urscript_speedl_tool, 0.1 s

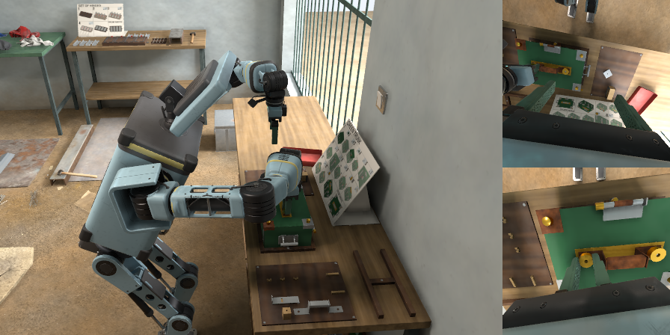R 129 957 1275, -1 100 0, -21 0 98, 23. L 85 755 1477, 0 100 0, -2 0 100, 110. Base. Camera 1089, 0 52 85, 100 0 0

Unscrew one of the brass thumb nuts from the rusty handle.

speedl(in_tool([0.000, 0.000, 0.000, 0.00, 0.00, -2.03]), a=5) # right
rq_move(211) # right
speedl(in_tool([0.000, 0.000, 0.000, 0.00, 0.00, 0.00]), a=5) # left
rq_move(0) # left
set_base([0.000, 0.000, 0.00])
